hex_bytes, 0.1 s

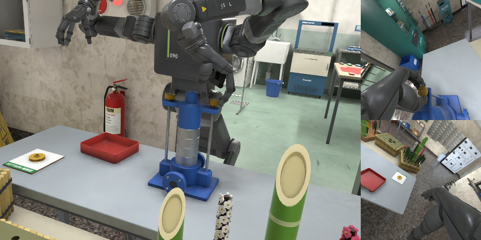R -377 132 1250, 0 100 0, -50 0 -86, 96, tips 15 -12 123, 21 106 124, 4 106 125, -13 107 122, -28 104 102. L 99 201 785, 0 100 0, -100 0 -8, 19, tips 15 -29 124, 24 -64 125, 6 -63 125, -10 -43 56, -22 -42 51. Base. Camera 455, 2 31 95, 100 -7 0

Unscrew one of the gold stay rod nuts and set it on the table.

8008008008008008000008008008008008008008008008008008008008008008008008008007FB802828F367E087F82780A7C78138017D5814800800800800800800800800800
